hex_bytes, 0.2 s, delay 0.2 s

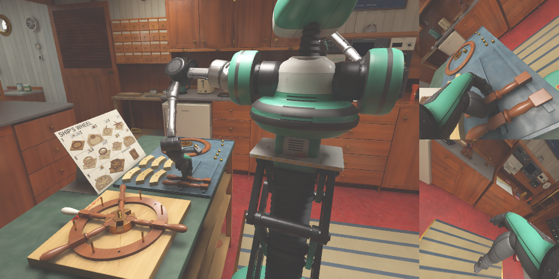R 549 86 1368, 0 100 0, 43 0 91, 96, tips 15 -12 123, 21 106 124, 4 106 125, -13 107 122, -28 104 102. L -111 524 969, 1 100 0, -23 0 -97, 14, tips 15 -33 124, 23 -62 126, 6 -63 125, -10 -40 59, -21 -40 53. Base. Camera 558, -1 34 94, 100 2 0

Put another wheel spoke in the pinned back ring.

8008008008008008000008008008008008008008008008008008008008008008007F386167780080179CFF38008008008008008008008008007F47F87F77FB7F47F8800800800
